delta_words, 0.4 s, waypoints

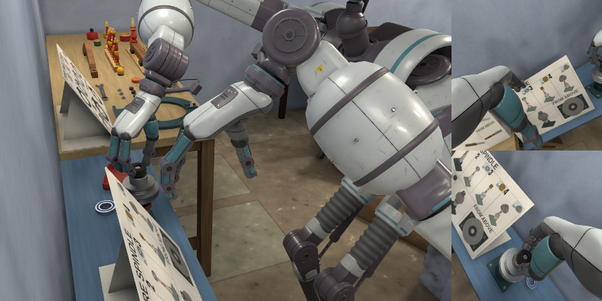R -191 505 836, -2 100 2, -65 1 -76, 32, tips 21 31 153, 33 84 154, 9 82 154. L -10 369 577, 0 100 0, 92 0 39, 119, tips 22 14 152, 30 -130 154, 6 -130 154. Base. Camera 703, 2 48 88, 100 -4 0

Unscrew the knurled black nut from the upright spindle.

R left 1 down 2 near 2 tipnear 1 cw 11 tipright 1 open 5t500497500i499503500m500504500 L down 1 near 1 tipaway 0 B500500500
